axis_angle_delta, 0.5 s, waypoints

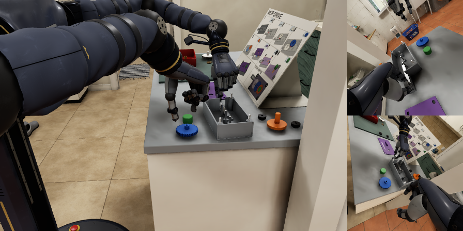R 452 -107 1006, 0 0 -100, 69 72 0, 27, tips 15 17 124, 15 75 125, 6 43 74, -10 41 66, -21 39 59. L 558 187 922, -2 -4 -100, -21 98 -3, 3, tips 15 -35 124, 16 -61 126, 7 -45 63, -10 -43 56, -22 -42 51. Base. Camera 470 -685 1286, -7 89 -45, 100 6 -4

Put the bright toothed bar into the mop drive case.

right position: 0.0 0.0 0.0; gripper: 2.7; thumb: 0.0 0.0 0.0; index: 0.0 0.0 0.0; middle: 0.0 0.0 0.0; little: 0.0 -0.1 -0.1
left position: -0.1 -0.1 -0.2; rotation: -0.09 -0.99 0.05 1.3; gripper: 0.0; thumb: 0.6 -3.3 -1.6; index: 0.6 3.4 -1.7; middle: 0.0 0.1 0.1; ring: 0.0 0.0 0.0; little: 0.0 0.0 0.0
